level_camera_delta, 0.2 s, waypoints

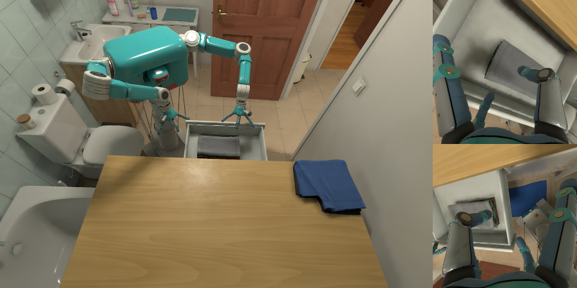R -194 930 749, 25 95 -21, -52 31 80, 61, tips 0 -37 123, 96 0 109, 0 37 123, -91 0 113. L 174 984 821, -5 90 -44, -24 -44 -87, 61, tips 0 37 123, 96 0 108, 0 -37 123, -96 0 108. Base. Camera 1881, 4 82 57, 100 -4 0

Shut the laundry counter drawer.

R481494491500500500499t500499500i499500501m500500500r496500496 L497498501500500500501t500500500i500500500m500500500r500500500 B500500500
